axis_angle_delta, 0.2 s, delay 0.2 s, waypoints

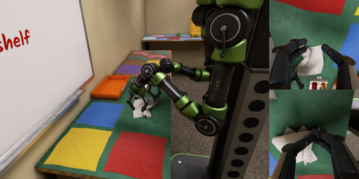R 356 -137 59, 0 0 -100, -100 3 0, 0, tips 0 -3 140, 12 1 143, -12 3 144. L 423 86 109, 0 0 -100, 100 4 0, 34, tips 0 26 145, 12 -25 146, -12 -25 147. Base. Camera 252 822 614, 22 -86 -46, -98 -21 -6

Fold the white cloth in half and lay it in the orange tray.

right position: -2.5 -0.3 -2.6; rotation: 0.52 0.62 -0.58 0.1; thumb: 0.0 1.4 -0.8; index: 0.0 -1.2 -0.7; middle: 0.0 -1.4 -0.7
left position: 0.3 -0.3 -0.7; rotation: 0.28 0.70 0.66 0.6; gripper: 4.0; thumb: 0.0 0.3 0.0; index: 0.0 -0.2 0.0; middle: 0.0 -0.3 0.0
base: 0.0 0.1 0.0
